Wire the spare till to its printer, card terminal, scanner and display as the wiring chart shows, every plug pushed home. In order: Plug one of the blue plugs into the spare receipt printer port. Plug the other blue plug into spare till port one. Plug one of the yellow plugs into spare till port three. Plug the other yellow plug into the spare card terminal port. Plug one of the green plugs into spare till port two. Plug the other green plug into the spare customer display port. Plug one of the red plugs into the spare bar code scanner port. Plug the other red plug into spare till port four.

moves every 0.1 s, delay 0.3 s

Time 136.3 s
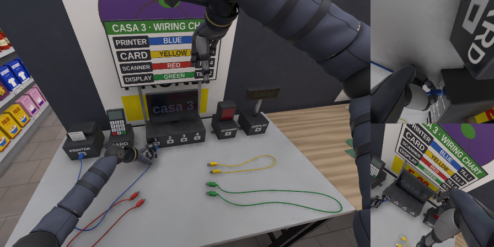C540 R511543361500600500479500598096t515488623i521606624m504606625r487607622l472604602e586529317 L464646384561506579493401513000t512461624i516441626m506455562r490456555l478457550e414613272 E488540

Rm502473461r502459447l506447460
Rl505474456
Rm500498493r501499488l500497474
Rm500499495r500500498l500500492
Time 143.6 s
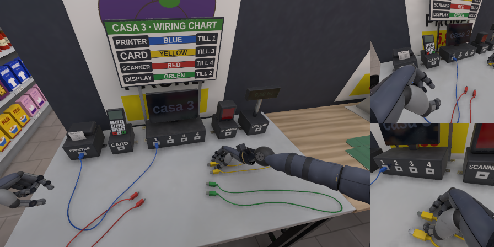C540 R535653364436575486482503598015t515525625i516567625m506544574r490540566l479539560e616585290 L398612308564576510503511401013t514473624i515433625m507456574r490460566l479461559e372590200 E488540

hold
R500501499i499502501
Rt500506500i499497500
Ri500494500
Rt500506500
Rt500506500i501493500
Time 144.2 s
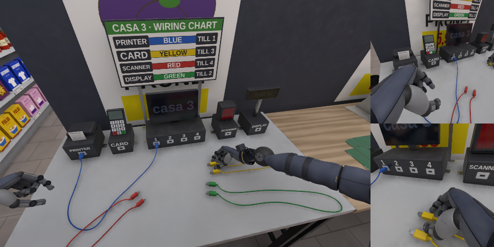C540 R534653364436575486483503598015t515525625i515567626m506543574r490540566l479539560e616585290 L398612308564576510503511401013t514473624i515433625m507456574r490460566l479461559e372590200 E488540

Rt500505500i501493500
Rt500505500i501493500
Rt500504499i500495499
Rt501510497i501490496m500500498r500500498l500500498
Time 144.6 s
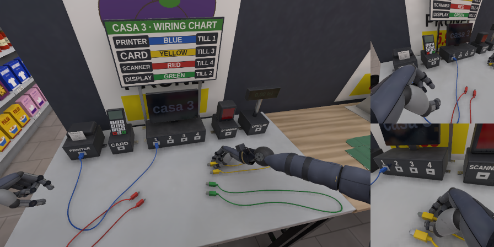C540 R534653364436575486482503598005t515532625i516562626m506543574r490540566l479539560e616585290 L398612308564576510503511401013t514473624i515433625m507456574r490460566l479461559e372590200 E488540

Rt501516494i502484493m500500497r500500497
Rt502518493i503482492m500500497r500500497l501500497
R501500499t501519493i503482493m500500497r500500497
R501497500m500500497r500500497l501501498
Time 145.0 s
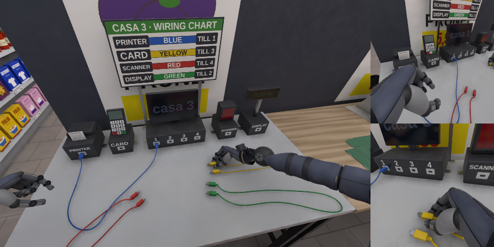C540 R534653364436575486482503598002t515534625i516559626m506544573r490540565l479539559e616585290 L398612308564576510503511401013t514473624i515433625m507456574r490460566l479461559e372590200 E488540

R500492500t501516495i502485495m500500497r500500497l501500498
R500485500t501510497i502489497m500500497r500500497l500500498
R500481500t501509497i501491497m500500497l500500498
R500478500t501509498m500500497r500501497l500500498
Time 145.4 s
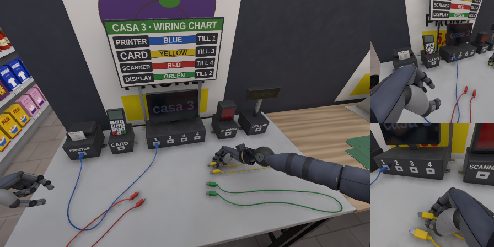C540 R535652364436576486482504598001t515535624i516558626m506544569r490540561l479540556e617584290 L398612308564576510503511401013t514473624i515433625m507456574r490460566l479461559e372590200 E488540

R500477500m500500497l500501498e505486500
R499479501
R500485500
R500492500t502510497m500501499r499502499l500501499
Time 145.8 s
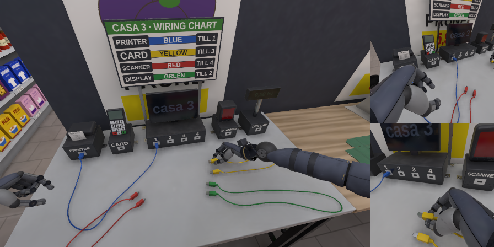C540 R535644364436576486483503598002t514534625i516559626m506544566r490540558l479540553e619579289 L398612308564576510503511401013t514473624i515433625m507456574r490460566l479461559e372590200 E488540

hold
hold
hold
R499494500499502502500
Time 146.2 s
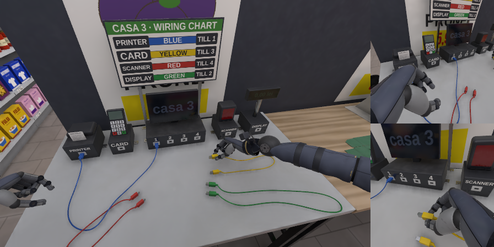C540 R535639364436576486483503598002t515535625i516559626m506545564r490542557l478541552e620577289 L398613308564576510503511401013t514473624i515433625m507456574r490460566l479461559e372590200 E488540

R499489500497505505500
R498489500496508509500
R497491500494511512500
R495493500493511513500
